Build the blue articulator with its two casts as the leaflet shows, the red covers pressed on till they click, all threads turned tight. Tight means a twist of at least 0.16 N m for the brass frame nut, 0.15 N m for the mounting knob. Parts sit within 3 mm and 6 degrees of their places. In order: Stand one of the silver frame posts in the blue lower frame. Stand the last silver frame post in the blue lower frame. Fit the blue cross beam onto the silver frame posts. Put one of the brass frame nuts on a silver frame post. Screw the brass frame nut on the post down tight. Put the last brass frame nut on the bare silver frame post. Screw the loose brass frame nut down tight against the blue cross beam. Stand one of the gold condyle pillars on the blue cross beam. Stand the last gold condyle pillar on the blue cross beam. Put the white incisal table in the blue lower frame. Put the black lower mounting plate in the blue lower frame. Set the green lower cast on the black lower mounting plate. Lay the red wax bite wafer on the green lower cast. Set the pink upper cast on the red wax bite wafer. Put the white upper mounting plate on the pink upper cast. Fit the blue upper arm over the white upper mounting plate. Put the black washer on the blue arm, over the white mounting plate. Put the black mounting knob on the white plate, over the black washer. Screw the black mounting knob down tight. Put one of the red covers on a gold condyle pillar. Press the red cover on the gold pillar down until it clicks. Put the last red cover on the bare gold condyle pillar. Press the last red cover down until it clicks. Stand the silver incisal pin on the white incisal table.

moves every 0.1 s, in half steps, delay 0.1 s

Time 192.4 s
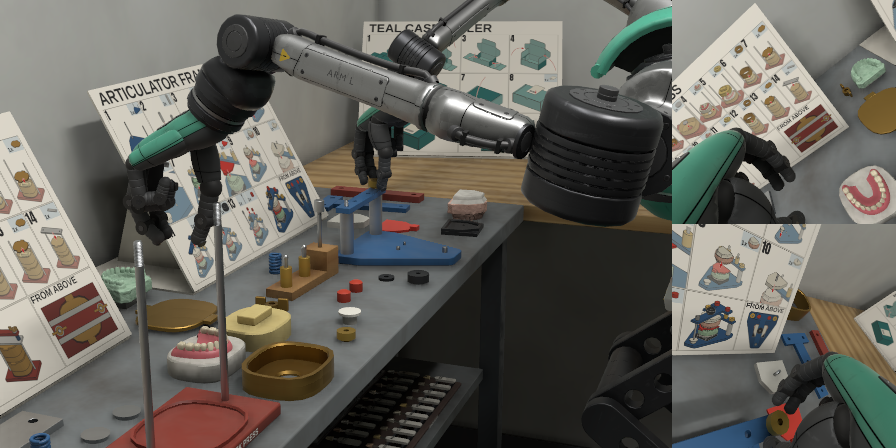C515 R514595656500600500444500583029t515525624i524569625m506569625r490541564l479538558e592515687 L459576523500600500592500461028t515474624i523431625m506432625r490460566l479461559e550545466

R502500500498390500500l500500501
R502502502498390500500
R500500502500400500500
R500500502500414500500
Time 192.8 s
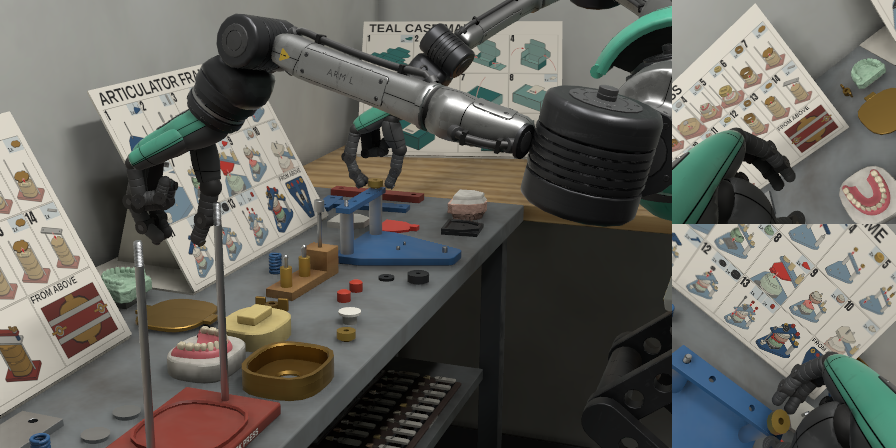C515 R514595656501600501402501519029t515525624i524569625m506569625r490541566l479538559e608523698 L459576523500600500592500461028t515474624i523431625m506432625r490460566l479461559e550545466

R500500502498420500500
R498500502498422500500
R498498504498422500500e501554512 Le502500500
R498500502498418498500e487574511
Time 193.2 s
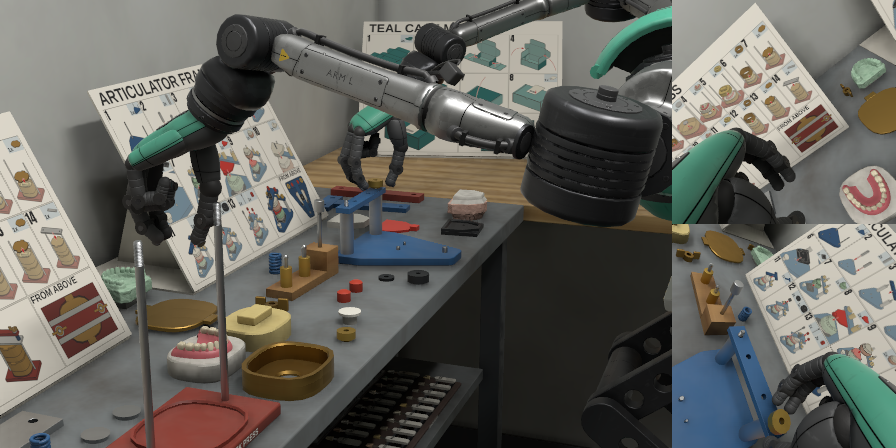C515 R514594656500600501408500462029t515525624i524569625m506569625r490541566l479538559e611530701 L459576522500600500592500461028t515474624i523431625m506432625r490460566l479461559e550545466

R500502504498410498500e472576504
R500500502498402498500
R500500500498396498500
R500498498498392498500
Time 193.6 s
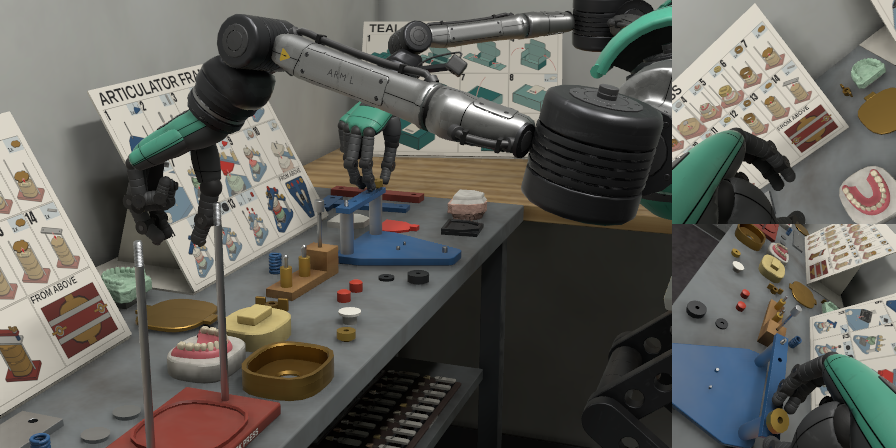C515 R514594657500600501450501413029t515525624i524569625m506569625r490541566l479538559e602542699 L459576523500600500592500461028t515474624i523431625m506432625r490460566l479461559e550545466

R500500498500388498500e408512454
R500500500500394498500
R500500500500420498500
R500500498500450498500
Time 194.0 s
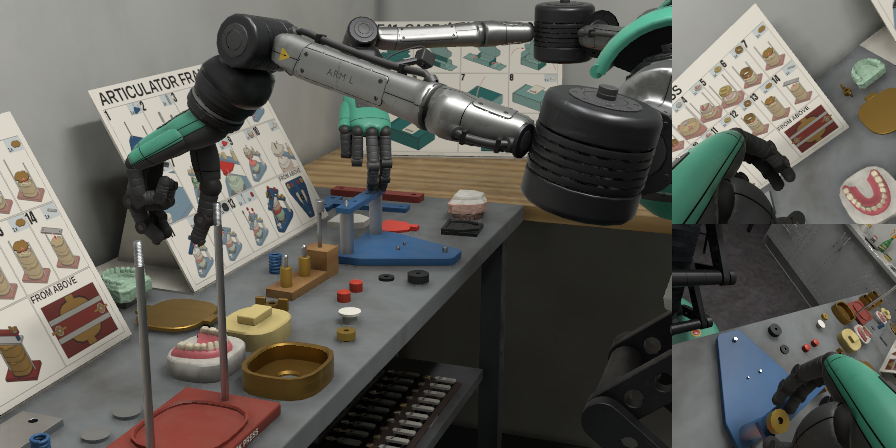C515 R514594657499600500523500403029t515525624i524569625m506569625r490541566l479538559e585544690 L459576523500600500592500461028t515474624i523431625m506432625r490460566l479461559e550545466

R500498500502476498500
hold
hold
hold
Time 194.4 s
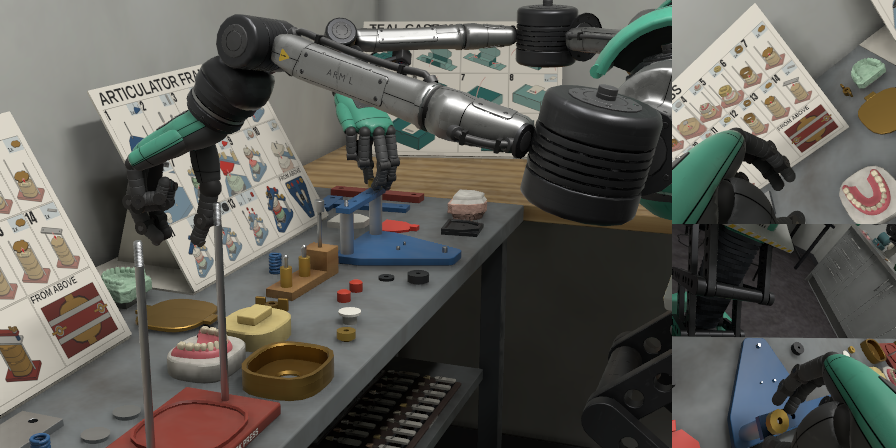C515 R514594657500600500538500408029t515525624i524569625m506569625r490541566l479538559e582544688 L459576523500600500592500461028t515474624i523431625m506432625r490460566l479461559e550545466

Rt500504500i500496500m500496500
hold
R502500500500502500500t500504500i500495500
Rt500504500i500495500m500496500
R500500500500504500500m500496500
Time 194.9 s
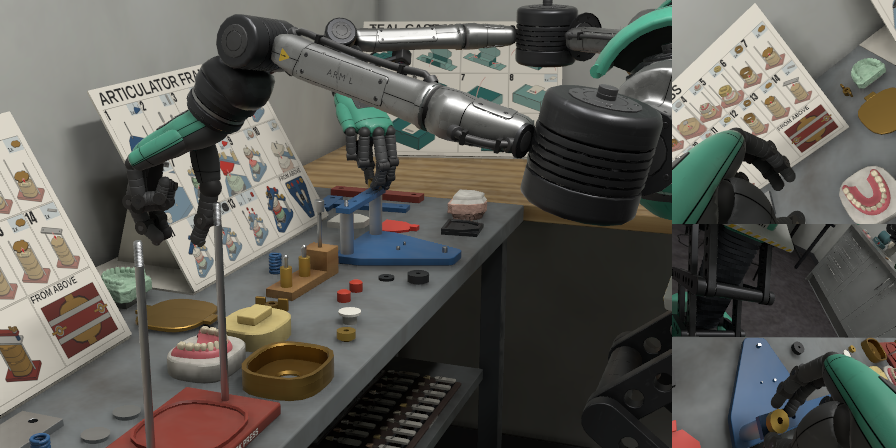C515 R514594657500600500537500407020t515529624i524564625m506565625r490541566l479538559e582544688 L459576523500600500592500461028t515474624i523431625m506432625r490460566l479461559e550545466

R500500500500510500500t500501500i500499500m500499500
R500500500500522500500t500506498i499498499m500499499l500501500e519494514
R500500500500540500500t501513496i499494498m500496498r500500497l500501498
R500500500500568502500t502519494i498492497m500492497l501500497
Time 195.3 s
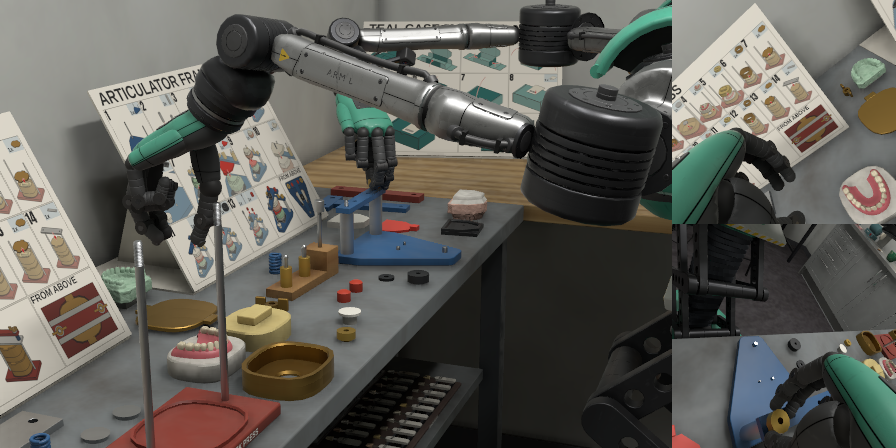C515 R514594657500600501527500404017t515531624i524562625m506563625r490541566l479539559e586544691 L459576523500600500592500461028t515474624i523431625m506432625r490460566l479461559e550545466

R502500500500592502500t502518494i498491497m500491497l501500497e578492547
R502498500500604502500t502518494r500500497l501501498
R500498500498606502500t503520493i498489497m499490496l500500498
R500500500498602504500r500500497l500500498e574480526
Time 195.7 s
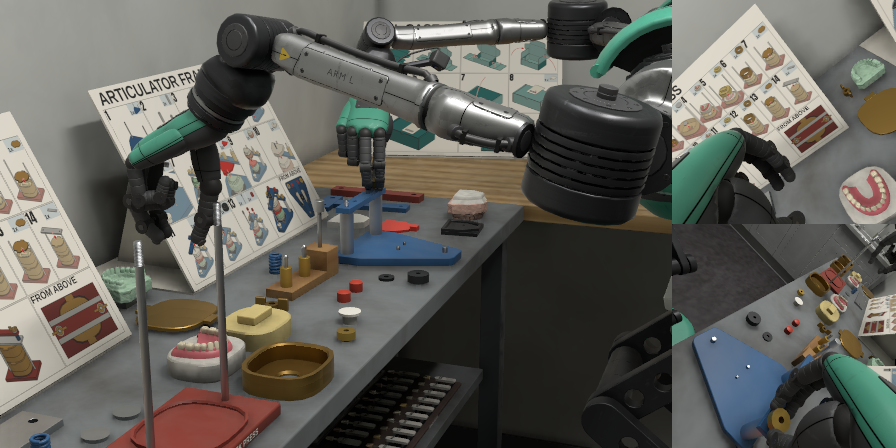C515 R514594657501600501463501407014t514533624i523561625m506562625r490541562l479540556e602542700 L459576523500600500592500461028t515474624i523431625m506432625r490460566l479461559e550545466

R500500500500598504500t503518494i499490497m499492497r500500497l500500498
R500500500500594502500t503517494i499491497m500493497l500501498
R500500500498590502500t503515495i499492497m500494497r500501497l500501498
R500500500498588502500t503513496i498493498m501495498l500501498
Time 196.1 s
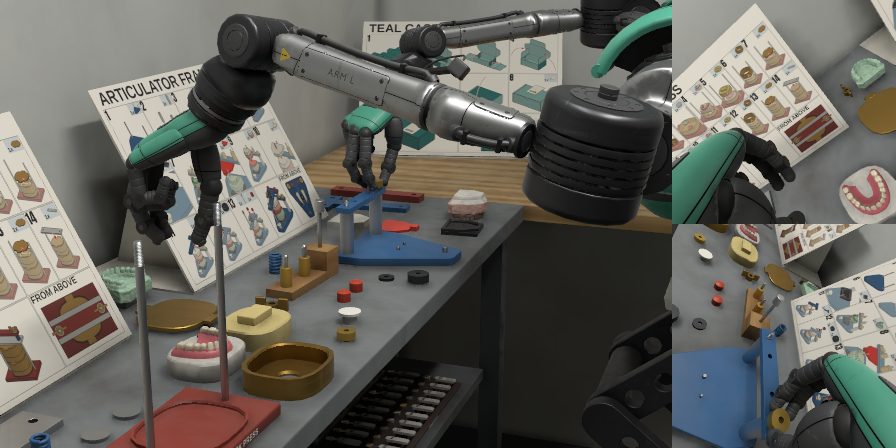C515 R514595657500600500412500453013t514533624i524561625m505561624r490541559l479540553e612537702 L459576522500600500592500461028t515474624i523431625m506432625r490460566l479461559e550545466

R498500500500590500500t503512496i498494498
R498500500500592500500m500495498r499501499l500501499
R498500500500598502500t502511497
R498500500500606502500m500496498r499501499
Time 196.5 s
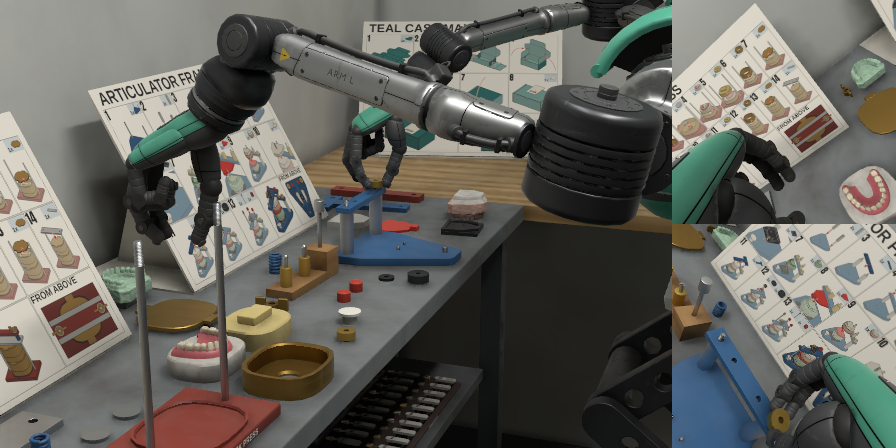C515 R514595656500600500400501506014t515532624i524561625m506561624r490542557l479541551e610535701 L459576523500600500592500461028t515474624i523431625m506432625r490460566l479461559e550545466

R498500500500608500500t503512496m500495498r500501499
R498500502500608498500
R500498502502608498500e406484446
R500498502502610498500t503514496e411484440
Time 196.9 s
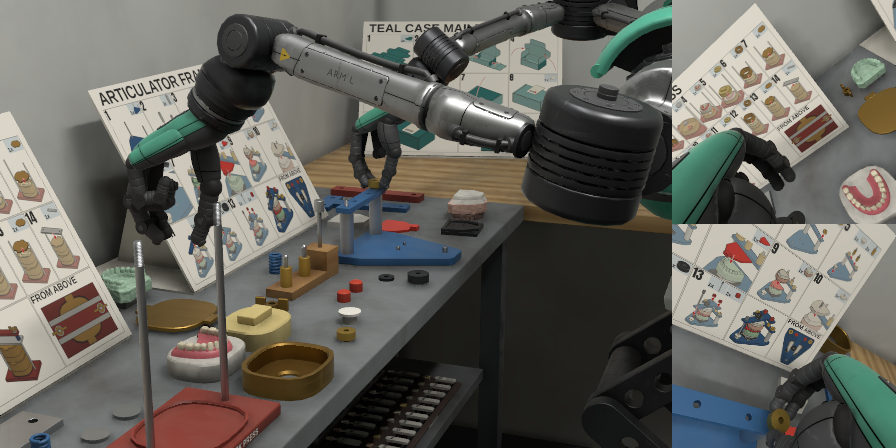C515 R514595656500600499439501579014t515532624i524561625m506561624r490543556l478541551e591533693 L459576522500600500592500461028t515474624i523431625m506432625r490460566l479461559e550545466

R500500500500608498500t503515495i499493497e419484437
R500500500500608498500t503516495e430464430
R500500502500608498500m500495498e436446420
R500498502500604498500t504516495i498492498m500494498e446452423
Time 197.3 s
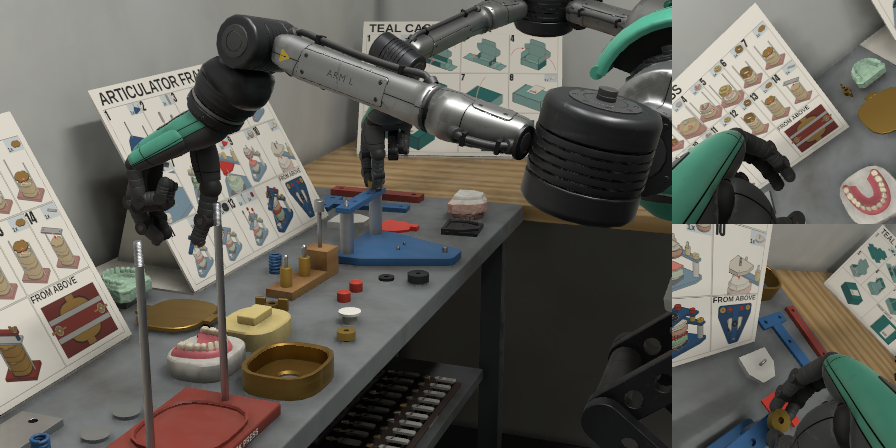C515 R514595656499600499511501599013t514532623i524560624m506561624r490543556l478541551e576526679 L459576522500600500592500461028t515474624i523431625m506432625r490460566l479461559e550545466

R500498502500584498500t504517495e463472443
R500498502500558498500e477488464
R502498502500530498500m500494497
Rt505515495i498493497
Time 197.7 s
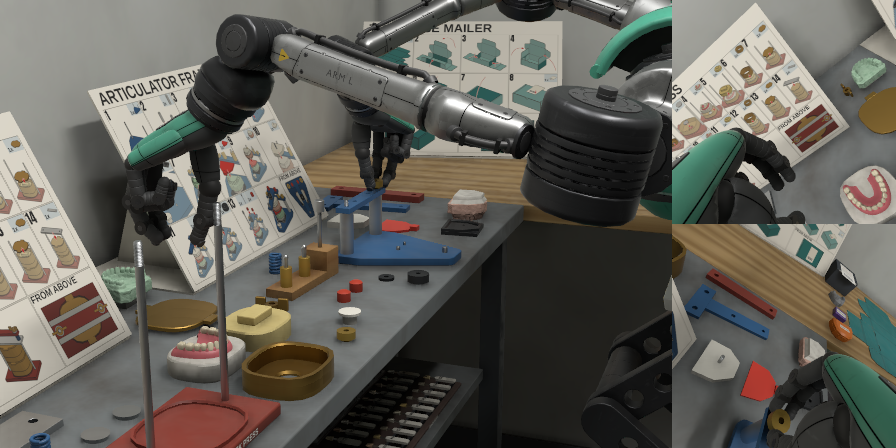C515 R514595657499600501559500581013t514532624i524560625m506561625r490543556l478541551e571522670 L459576522500600500592500461028t515474624i523431625m506432625r490460566l479461559e550545466

Rt505514496i499495498m500496498
Rt505513496
Rt504510498i499496499m500497499
R500498500498500500500t501503500i499499500m500499500
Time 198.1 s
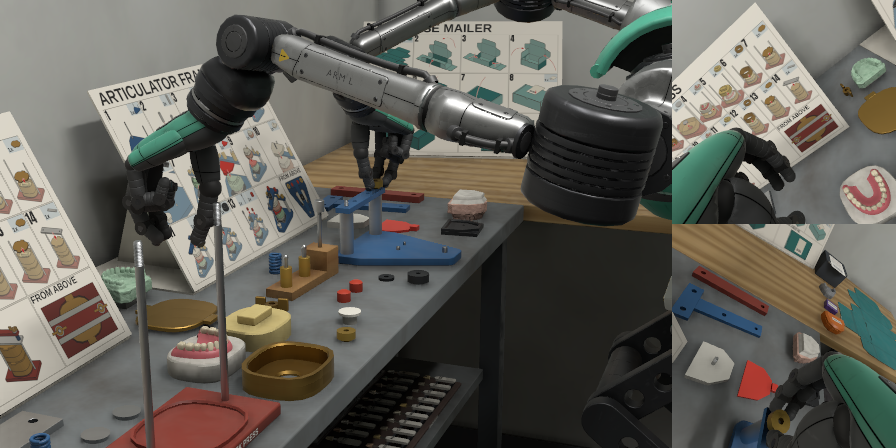C515 R514595657500600501561500580014t514532624i524560625m506561624r490543556l478541551e571523670 L459576522500600500592500461028t515474624i523431625m506432625r490460566l479461559e550545466

R500496500t499500500i499500500m500501500
R502496500498498498500t500499500i500501500m500501500
R502498500500496498500t500499499i500502499m500502499
R500498498500492500500t500499500i500503500m500502500
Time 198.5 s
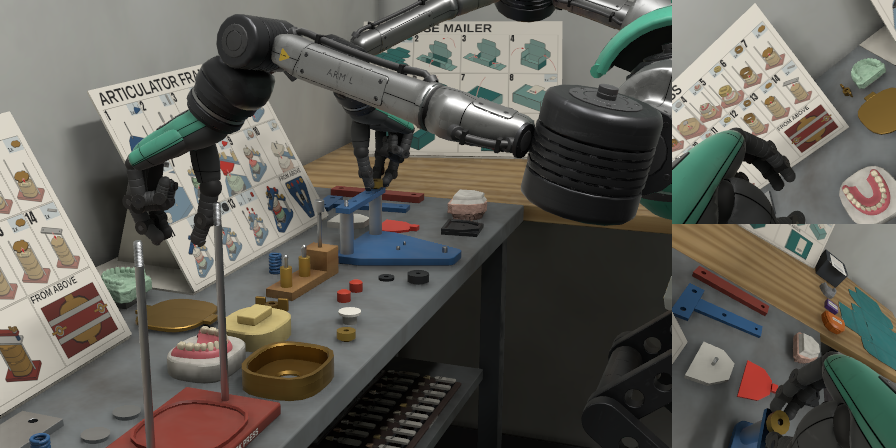C515 R514594657500600500560500580018t514529624i523561625m506562625r490543556l478541551e571522670 L459576523500600500592500461028t515474624i523431625m506432625r490460566l479461559e550545466

R500498498500482500500t500496499i500505500m500505500r500499501l500499501
R500500500500448500500t501496500i500505501r500497503l501498503
R502500500500412498500i500504500m501504500r500498506l501498505e536472529
R502500500500394498500m501502501r500499504
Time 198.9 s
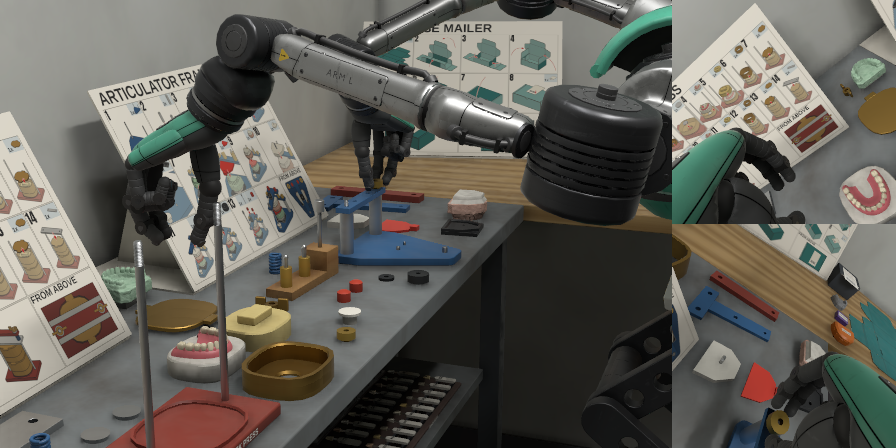C515 R514595657500600500537500593026t514525624i524567625m506567624r490541558l479540553e575519674 L459576523500600500592500461028t515474624i523431625m506432625r490460566l479461559e550545466

R502498500500390498500r500500503e560472547
R502498500500390500500i500501500r500500502l500500502
R502500500500390500500r500500502e575494559
R502502500500390500500r500500502l500500502
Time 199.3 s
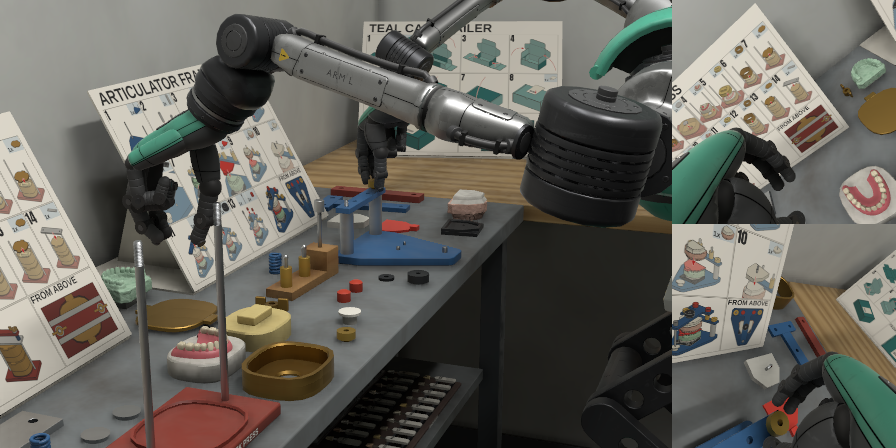C515 R514595657500600500460500591029t514525624i523568625m507569625r490540562l479539557e589516685 L459576522500600500592500461028t515474624i523431625m506432625r490460566l479461559e550545466

R500500498500390500500r500500502l500500502
R502500500500390500500r500500502e589542562
R502498502500392500500r500500502l500500502
R500500504500402500500
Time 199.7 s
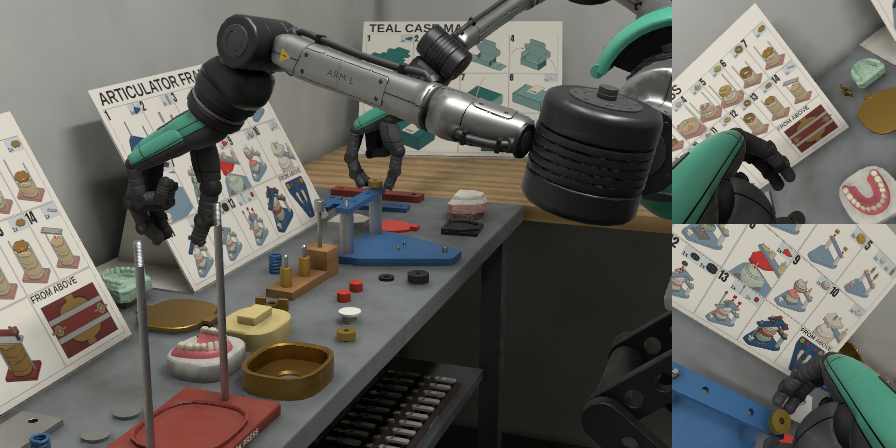C515 R514595656501600501406500535029t514524624i523569625m507569625r490540565l478539559e606522697 L459576523500600500592500461028t515474624i523431625m506432625r490460566l479461559e550545466

R498500502498412500500
R500500502498418498500
R498498502498422500500e509540513
R498498502498422500500e501562512
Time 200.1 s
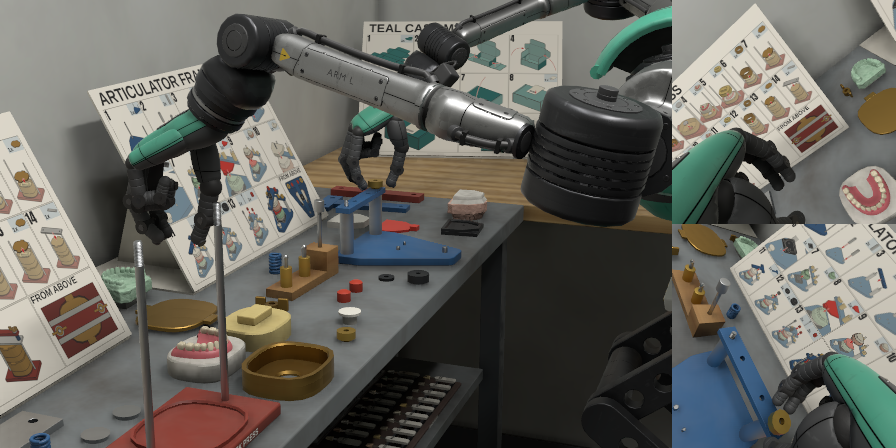C515 R514594656500600501404501472029t514524624i523569625m507569625r490540566l478539560e611528700 L459576522500600500592500461028t515474624i523431625m506432625r490460566l479461559e550545466

R500502502498418498500e483572509
R500502504498410498500e464566499
R500500502498400498500
R500502500498394498500
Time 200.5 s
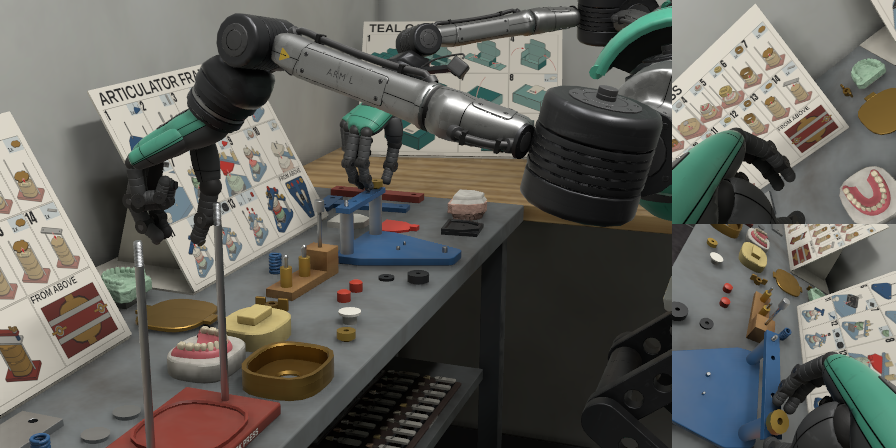C515 R514594657500600501438501422029t514524624i523569625m507569625r490540566l478539560e605541700 L459575523500600500592500461028t515474624i523431625m506432625r490460566l479461559e550545466

R498498498498390498500
R498500498500388498500
R500500498500400498500e412502448
R500498500500426498500
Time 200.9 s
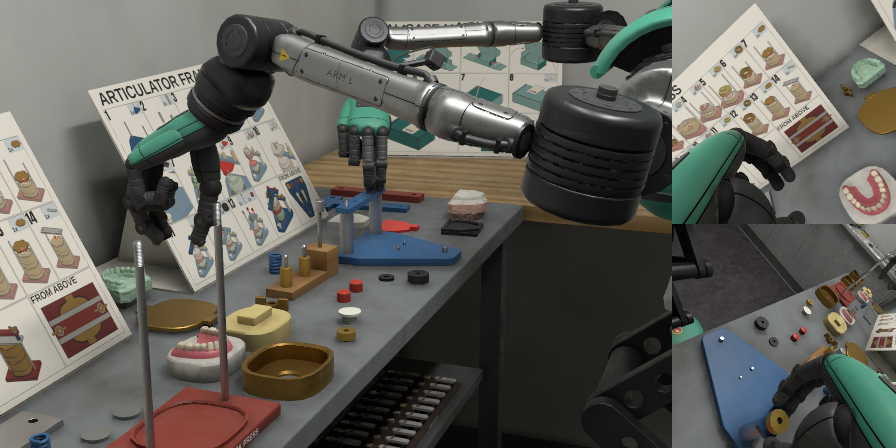C515 R514594657499600500511500401029t514524624i523569625m507569625r490540566l478539560e587544692 L459576523500600500592500461028t515474624i523431625m506432625r490460566l479461559e550545466

R502498500500454498500
R502500500502480498500
hold
hold
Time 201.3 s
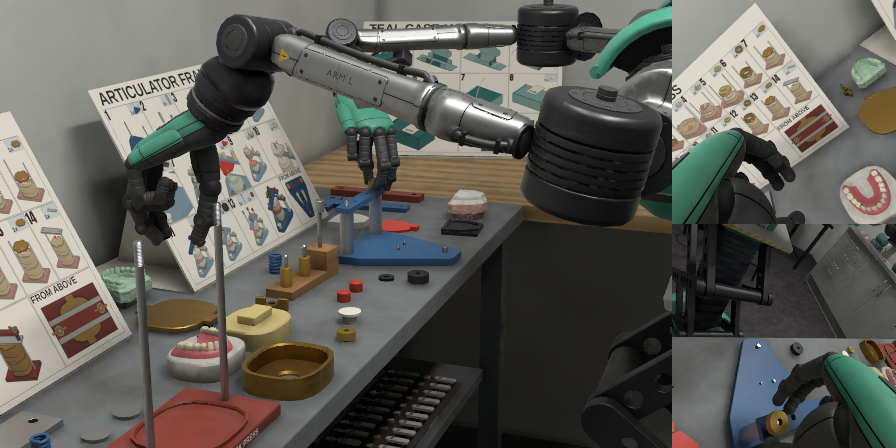C515 R514594657500600500538500408029t514524624i523569625m507569625r490540566l478539560e582544688 L459576523500600500592500461028t515474624i523431625m506432625r490460566l479461559e550545466

hold
Rt501504500i500497500m500495500
hold
R500498500500502500500t500504500i500496500m500495500
Rt500503500i500496500m500496500
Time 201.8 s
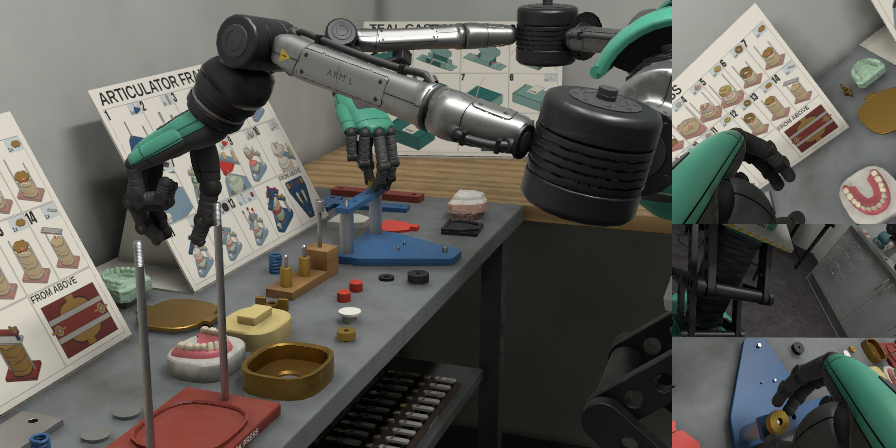C515 R514594657500600500538500407022t515528624i523566625m507564625r490540566l478539560e582544688 L459576523500600500592500461028t515474624i523431625m506432625r490460566l479461559e550545466

R500500500500504500500t500503500
R502500500500508500500t500504500i500496500
R502500500500522500500t500506499i500499500m500496499l501500499
R502500500500540500500t502517495i499493498m499491496r500500497l501500497
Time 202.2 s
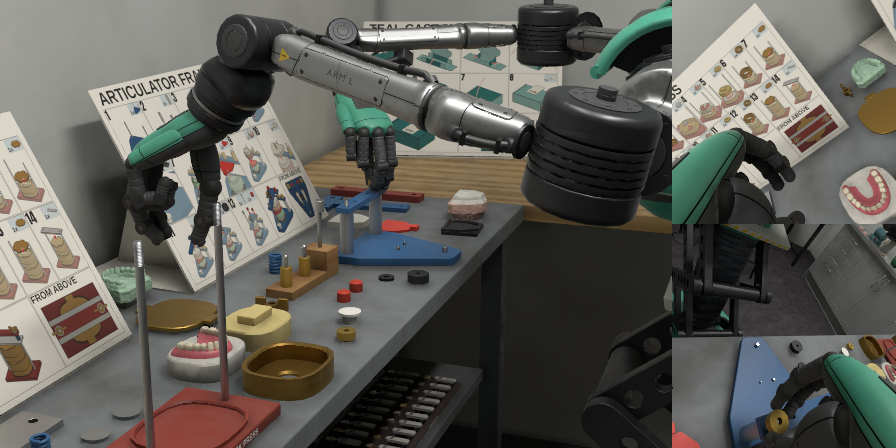C515 R514594657500600500533500406018t515529624i524562625m507562626r490540566l478539560e584544689 L459576522500600500592500461028t515474624i523431625m506432625r490460566l479461559e550545466

R500500500500568502500t503526490i498490496m499487494e559494539
R502500500500592502500t503521492i499492497m499489495r500500497
R502500500500604502500t503520493i499491497m500489496r500500497l501500497
R502500500498606502500t503518494i499492497m500490496e583482535
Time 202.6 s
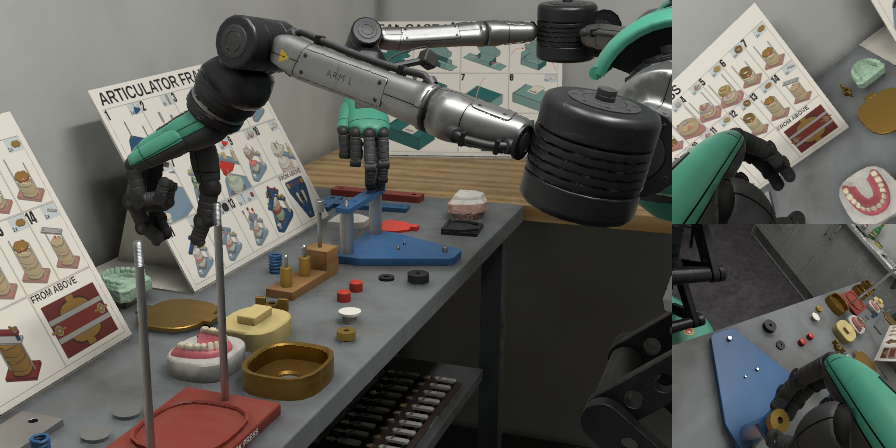C515 R514594657500600501481501402013t514532623i524561625m506560625r490540563l479539557e598543698 L459576523500600500592500461028t515474624i523431625m506432625r490460566l479461559e550545466

R502500500498602502500t503516495i498492498r500500497
R502500500500600502500t503514496i498494499m499492497r500500497l500500498
R502500498500596502500t503512496l500500498
R502500498500592502500t503511497i499495498m499493497r500501497l500500498
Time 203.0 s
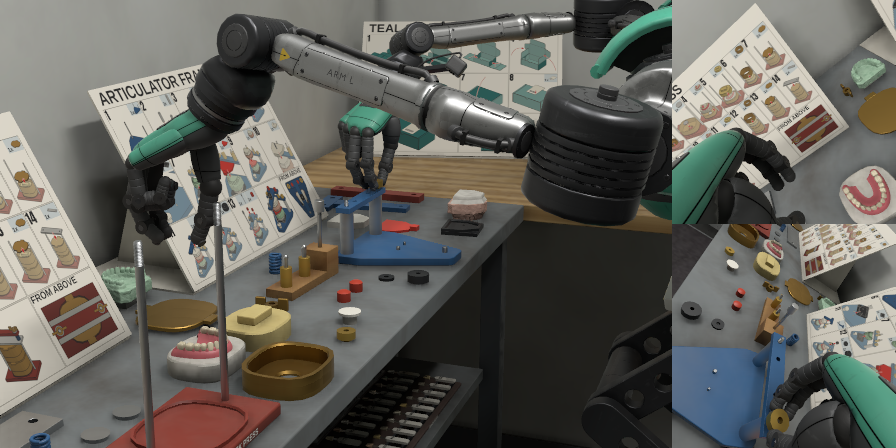C515 R514594657501600500420501440014t514532624i524561625m506561625r490540559l479539554e611538702 L459576522500600500592500461028t515474624i523431625m506432625r490460566l479461559e550545466

R500500498500590502500t503510498i499496499m500494498l500501498
R500500498500590502500t503509498
R500500498502594502500r499501499
R500500500502600500500t503508498m500494498l500501499
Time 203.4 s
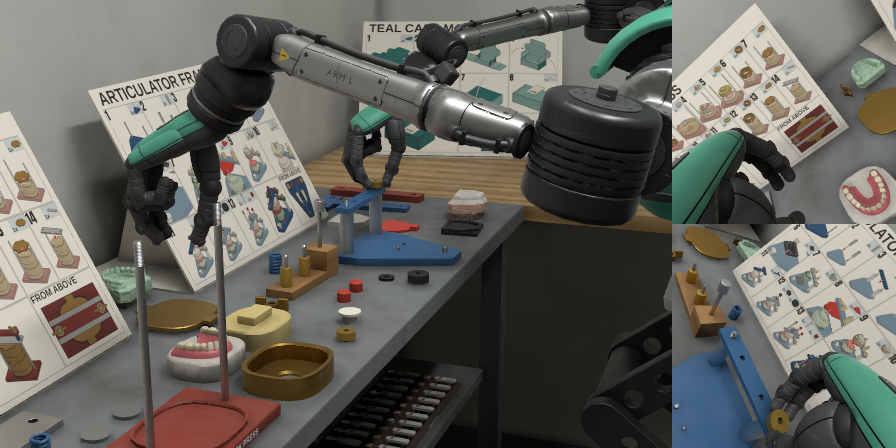C515 R514595656500600499400500500014t514531624i524561625m506561626r491541557l479540552e610535701 L459576523500600500592500461028t515474624i523431625m506432625r490460566l479461559e550545466

R500500500502604500500t502507498i499497499m500495498r499501499
R500500500502606500500t502506498r500502499
R500500500502608500500i499498499m500496498r500502500l500501500e409490456
R498500500502608500500t502505499i500497499r500501501l500500501e410484448
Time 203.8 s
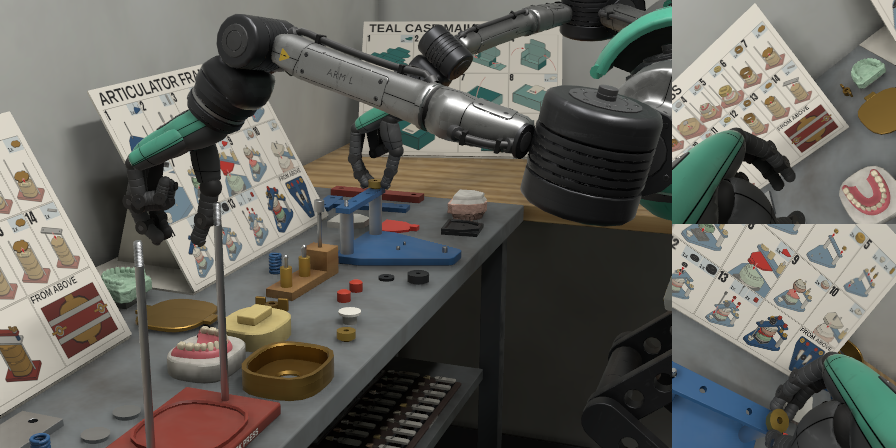C515 R514595657500600499420501560015t515531624i523562625m506561626r490542556l478541551e599534697 L459576523500600500592500461028t515474624i523431625m506432625r490460566l479461559e550545466

R498500500502608500500t502508498i499496499m500495498
R500500498502608498500t502511497i499495498m500494498e421482437
R500500498500608498500t502513497r500500499l500500499e426460426
R500500500500608498500t503511497e438442421
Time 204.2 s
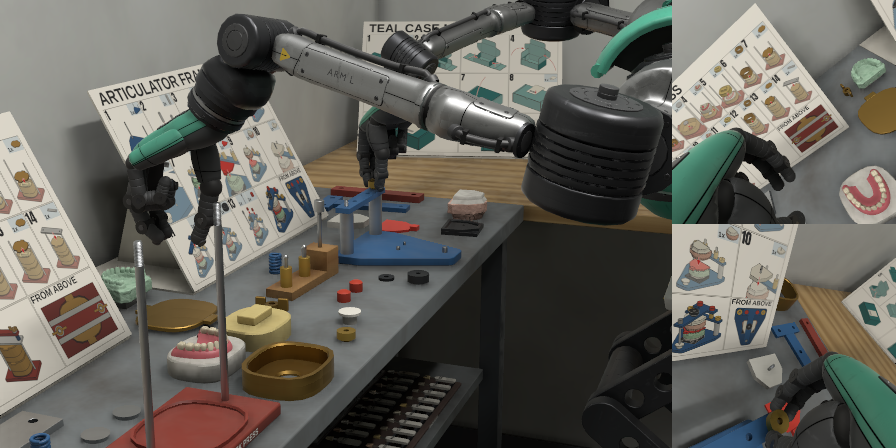C515 R514595657499600499494501600015t515531624i523561625m506560625r490543557l478541552e579529682 L459576523500600500592500461028t515474624i523431625m506432625r490460566l479461559e550545466

R500498500502602498500t503512497e448448423
R500498500502580498500e465470443
R498498502500554500500t502512497l501501500
R500498502500526500500t502511497m500493497
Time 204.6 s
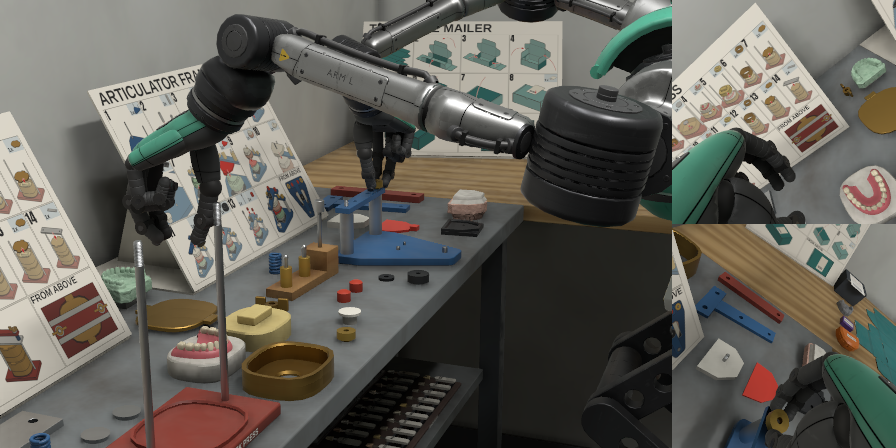C515 R514595656500600500555500583014t515532624i523562625m506561626r490543556l478541551e571523671 L459576522500600500592500461028t515474624i523431625m506432625r490460566l479461559e550545466

R500498502500508500500t502509498m500494498
Ri499496499
hold
Rt502507498i500497499m500496498
R500498500t500502500i500499500m500499500
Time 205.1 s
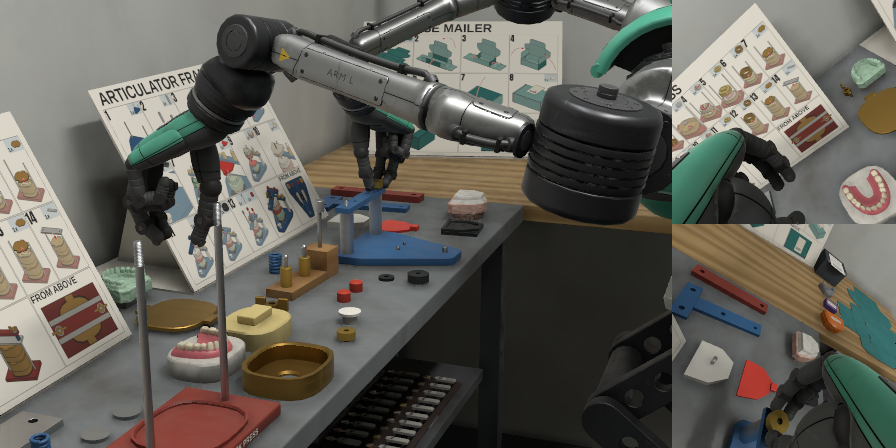C515 R514595656500600500561500579015t515531624i524561625m506561626r490543556l478542551e571523671 L459576522500600500592500461028t515474624i523431625m506432625r490460566l479461559e550545466

R500498500500498500500t500499500i500501500m500501500
Rt500499500i500502500m500501500
R500498500500496500500t500498500i500502500m500502500
R500498500500492500500t500498500i500503500m500502500
R500498500500478500500t500495500i500505500m500507499r500499502l500499501
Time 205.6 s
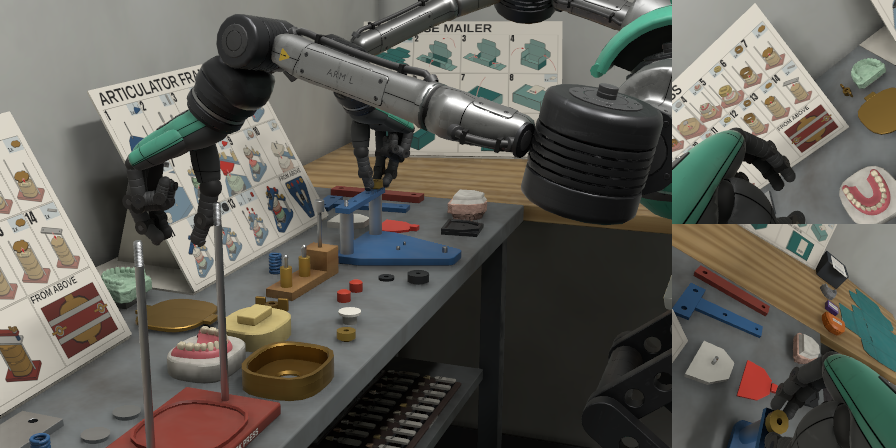C515 R514594657500600500558500581020t514528625i524564625m506563626r490543556l478542551e571523671 L459576523500600500592500461028t515474624i523431625m506432625r490460566l479461559e550545466

R500500500500444500500t501496500i500504500m500507499l500498504e523476516
R500500500500410500500m500505499r500498506l501497504
R502500500500392498500m500501500r500499504l501498505
R502498500502390500500i500501500l500500503e560476549
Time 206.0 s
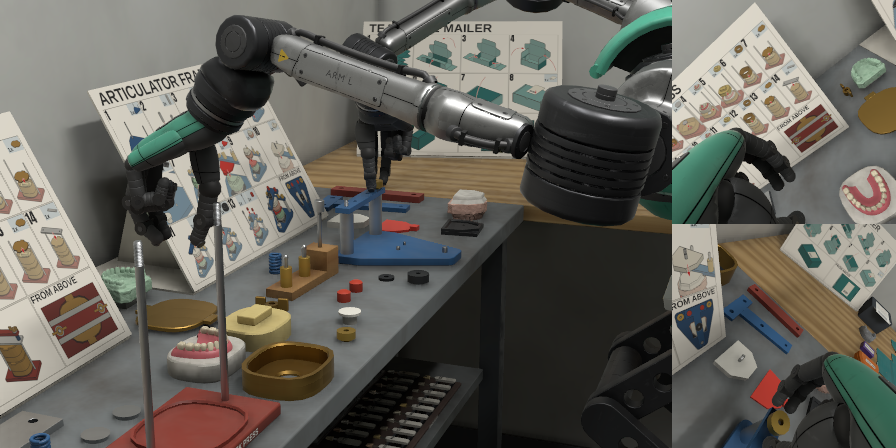C515 R514595657500600500506500600029t515525625i524568625m506570625r490541561l479539555e578518677 L459576522500600500592500461028t515474624i523431625m506432625r490460566l479461559e550545466

R502500500502390500500r500500502l500500503
R502500500500390500500r500500502e576494557
R502500500500390498500r500500502
R502498500500390500500r500500502l501500502
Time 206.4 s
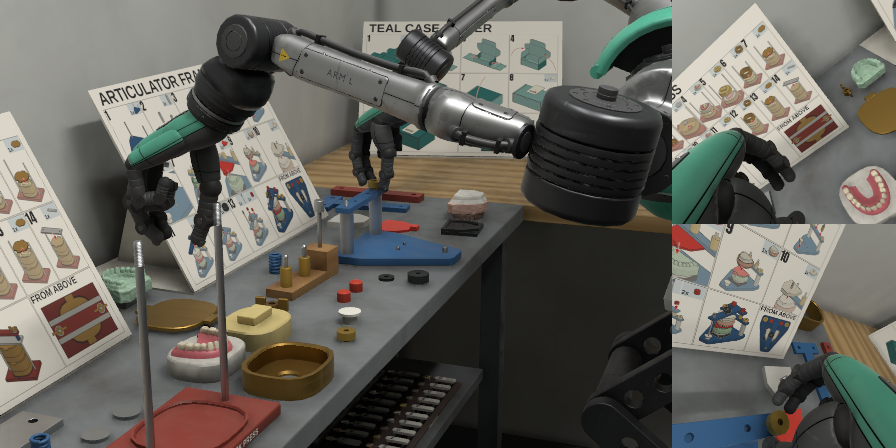C515 R514595656501600500433500574029t515524625i524569625m506569625r490541563l478539558e593517688 L459576523500600500592500461028t515474624i523431625m506432625r490460566l479461559e550545466

R502500500500390500500r500500502e589544562
R502500502498392500500
R500500502498402500500r500499501
R498498502498410500500
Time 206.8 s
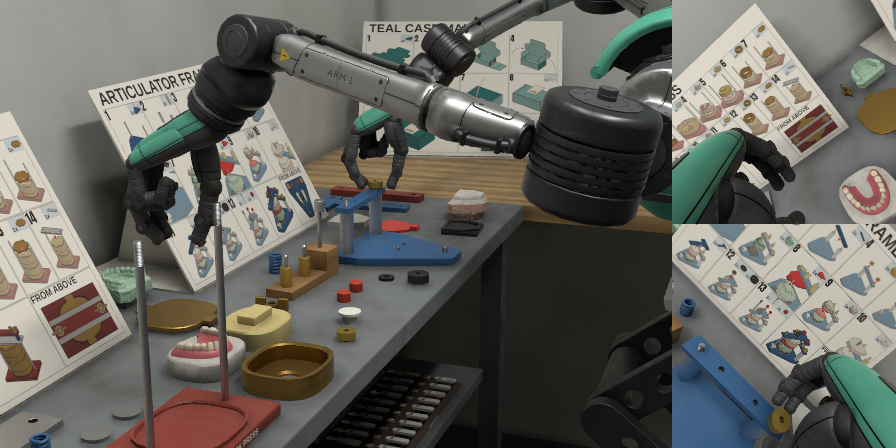C515 R515595656501600501401501515029t515524625i524569625m506569625r490541565l479539560e606523697 L459576523500600500592500461028t515474624i523431625m506432625r490460566l479461559e550545466

R498498502500416500500
R498498502498420500500e509542515
R498500502498422500500e497562512
R500500502498416498500e479572506
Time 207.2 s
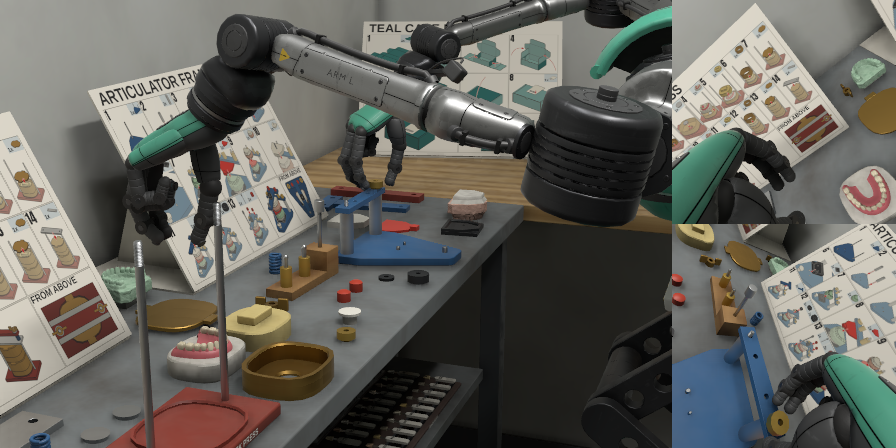C515 R514594656500600501413501451029t515524625i524569625m506569625r490540566l479539560e611533701 L459576522500600500592500461028t515474624i523431625m506432625r490460566l479461559e550545466

R500502502498406498500
R500500502498398498500
R500500500498394498500
R498498498498390498500
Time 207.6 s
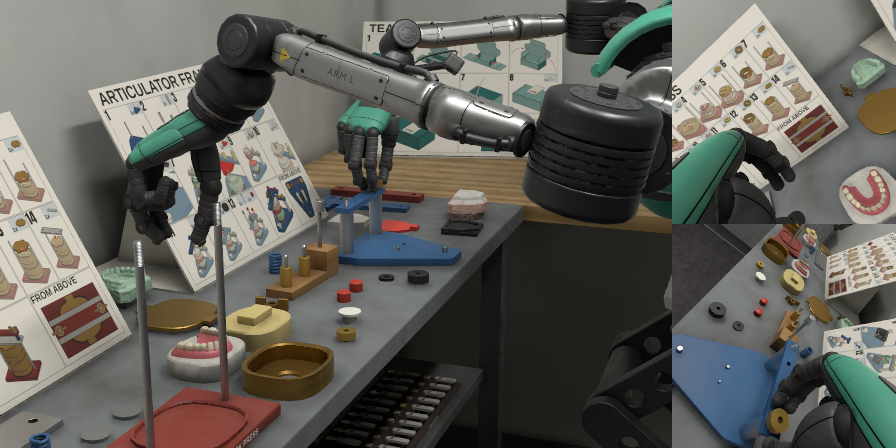C515 R514594657500600501457501410029t515524625i524569625m506569625r490540566l479539560e604541700 L459576523500600500592500461028t515474624i523431625m506432625r490460566l479461559e550545466

R498500498500388498500
R500500498500404498500
R500500500500432498500
R502498500500462498500e464494475
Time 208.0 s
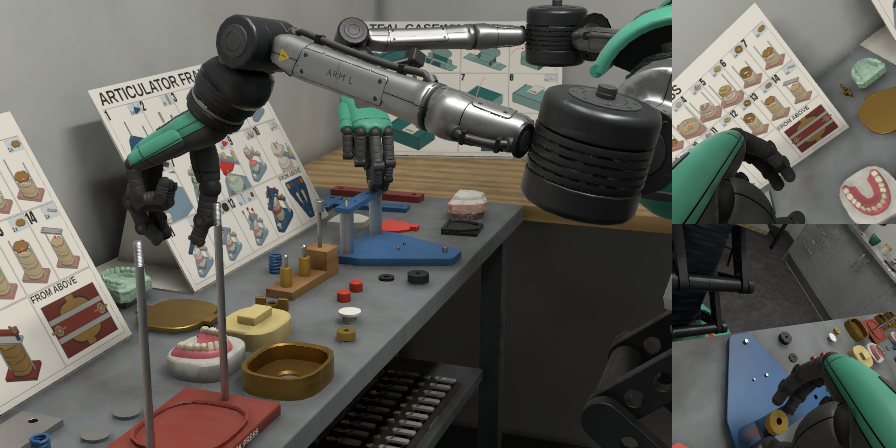C515 R514594656499600499531499405029t515524625i524569625m506569625r490540566l479539560e584545689 L459576523500600500592500461028t515474624i523431625m506432625r490460566l479461559e550545466

R502498500502484498500
hold
hold
hold
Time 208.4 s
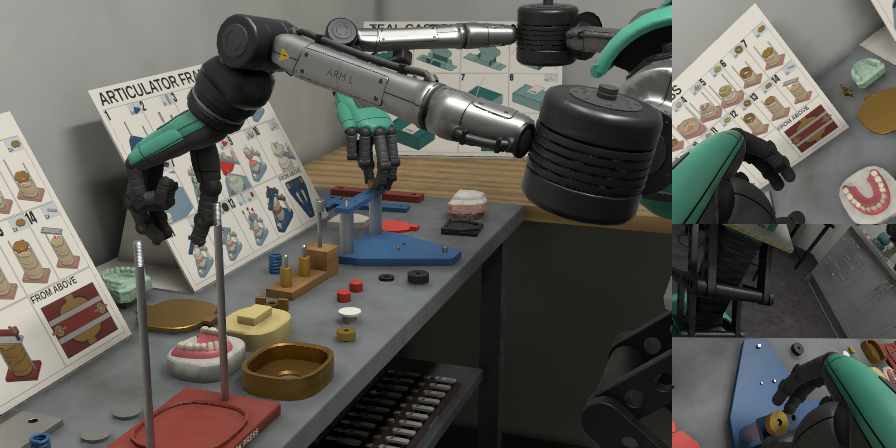C515 R514594657500600500538500408029t515524625i524569625m506569625r490540566l479539560e582544688 L459576523500600500592500461028t515474624i523431625m506432625r490460566l479461559e550545466

R500500500t500506500i500496500m500495500
hold
R500500500500502500500i500496500m500495500
Rt500502500i500496500m500495500
R500500500500504500500t500499500i500496501
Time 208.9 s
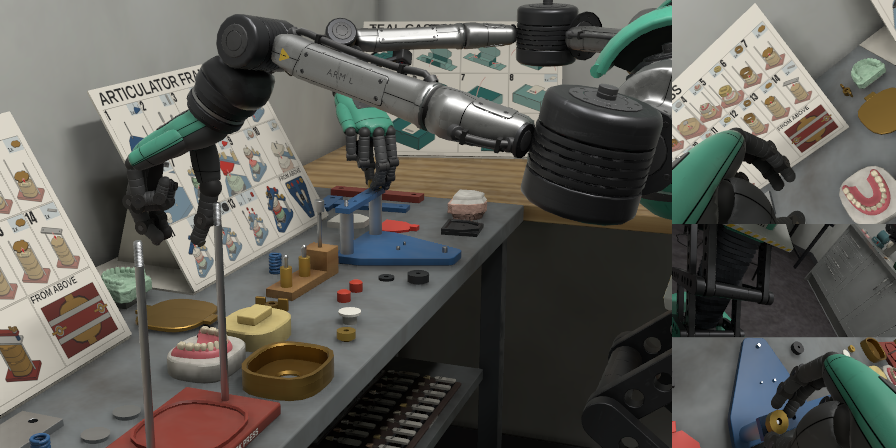C515 R514594657500600500537500407019t515529625i524564625m506563625r490540566l479539560e582544688 L459576523500600500592500461028t515474624i523431625m506432625r490460566l479461559e550545466

R500500500500508500500t500504499i499500500m500499499
R502500500500522500500t501512497i499498499m500497498r500501498l500500498
R502500500500540500500t502519494i499494497m500493496r500500497l500500497
R502500500500568502500t502519494e557496539
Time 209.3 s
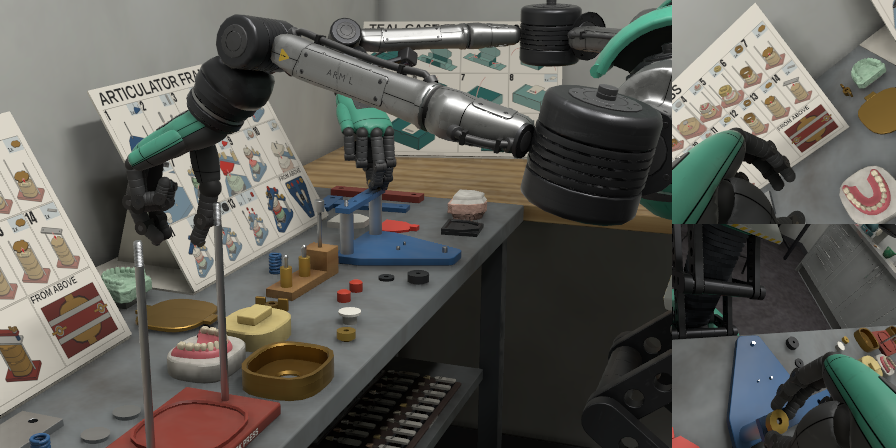C515 R514594657500600500522500402016t515531624i523562625m506562625r490540564l479539558e586544691 L459576523500600500592500461028t515474624i523431625m506432625r490460566l479461559e550545466

R502498500500592502500t502519494i499493498m499491497r500500497l501500497
R502498500500604502500i499493498r500500497
R502498500500606502500t503518494l501501498e585484537
R500500498500602502500t504517495r500500497l500500498
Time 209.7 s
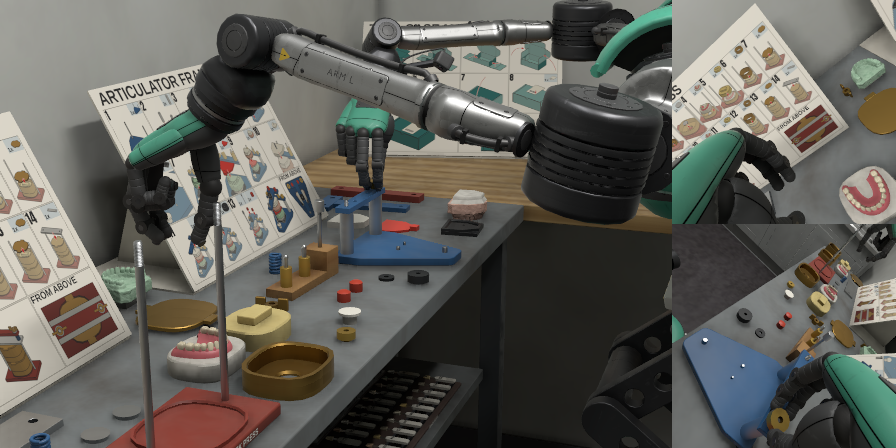C515 R514594657501600501454501411013t514533624i524562625m505561625r490540561l479539555e602542700 L459576523500600500592500461028t515474624i523431625m506432625r490460566l479461559e550545466

R500500498498600504500t504514495i499493498m501493497l500500498
R500498498498596504500t503513496i499494498m501494497r500501497l500500498e545472510
R500498498500592502500t503513496i499495498m500495498l500501498
R500500498500590502500t503512497m500495498
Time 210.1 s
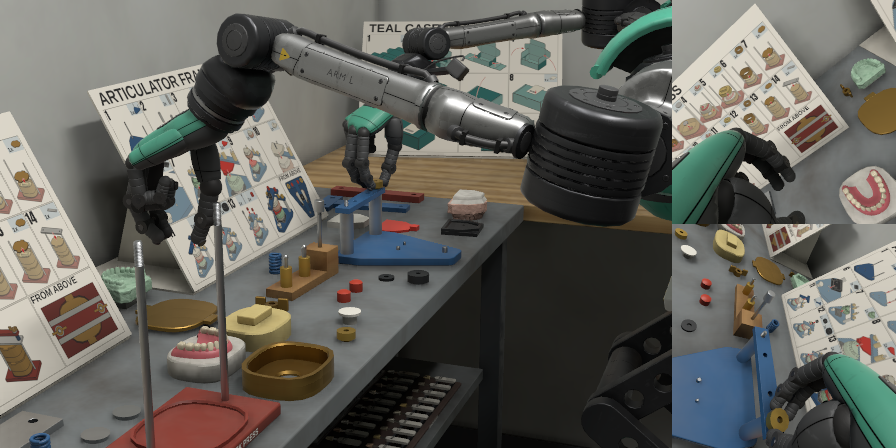C515 R514595657501600500408501461014t514532624i524562625m506561625r491541558l479540553e612537702 L459576523500600500592500461028t515474624i523431625m506432625r490460566l479461559e550545466

R500500498500590502500i498495499r499501499l500501499e492496497
R500498498502594502500l500501499
R498500498502600500500r499501499
R498500498502604502500t503511497r500502499l500501499
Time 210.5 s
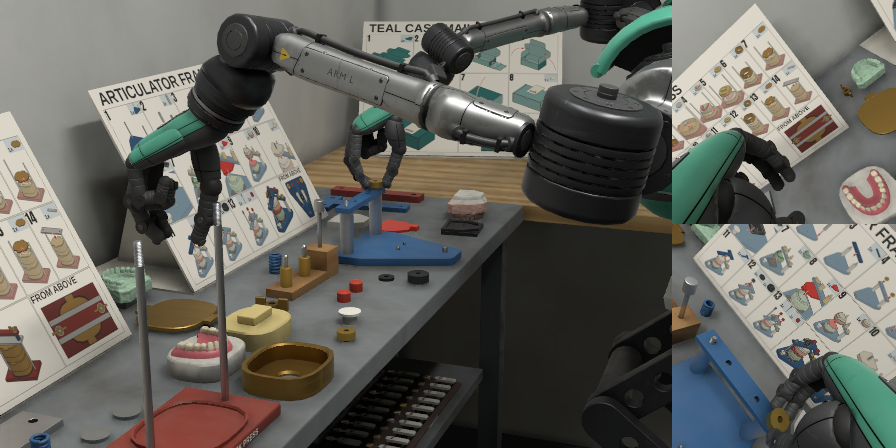C515 R515595657501600499404501526014t515533624i523562625m506561625r490541557l478541551e607536701 L459576523500600500592500461028t515474624i523431625m506432625r490460566l479461559e550545466

R498500500502606502500t503510497i499495498m500495498
R498500500502608500500t503509497m500496498e409486456
R498498500500608500500i499496499e408478446
R498498500502608500500i499496499
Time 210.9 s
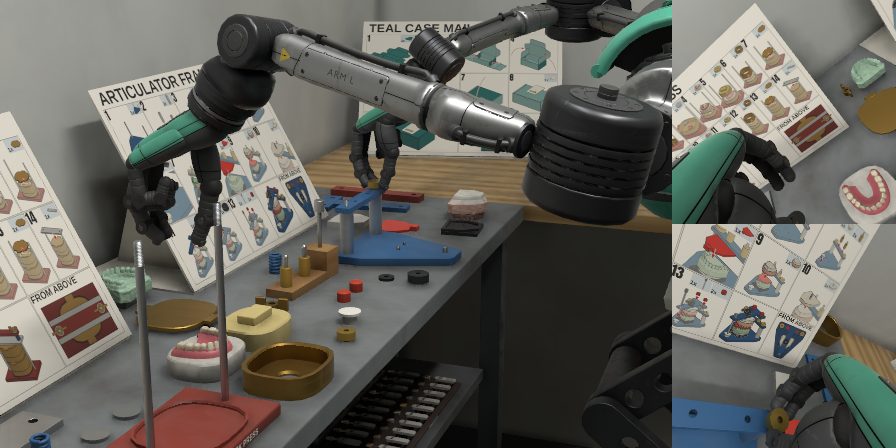C515 R515595656500600499440501580014t515532624i523562625m506561625r490543556l478542551e595535695 L459576523500600500592500461028t515474624i523431625m506432625r490460566l479461559e550545466

R498498500502608498500t503512496i499495498m500495498e419486437
R498500500500608498500t504514496i499494498e430462430
R498498502502608498500m500494498e438442421
R498498502502602498500t511517495i498493498m500493497e448444421
